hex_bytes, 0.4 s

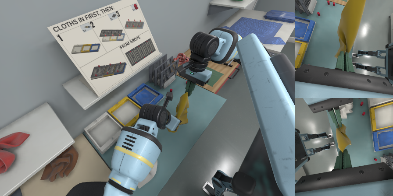R 142 443 393, -14 98 -15, -72 1 70, 2. L 70 532 314, 40 83 40, 72 -2 -70, 4. Base. Camera 821, -7 76 65, 100 9 0

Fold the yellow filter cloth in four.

800800800800800800FFF800800800800800800C6C800800800
